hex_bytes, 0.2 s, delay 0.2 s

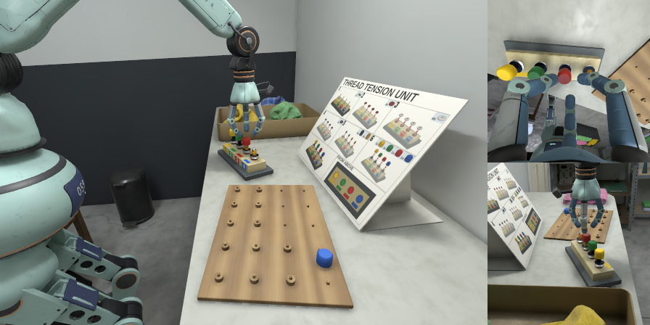R -2 229 725, 0 100 0, -1 0 -100, 37, tips 0 -27 147, 23 11 146, -21 16 147. Camera 1118, -2 43 90, 100 5 0

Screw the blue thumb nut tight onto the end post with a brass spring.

7F6AAF8177FF7F737FBB78008008008008008007F87F47FA
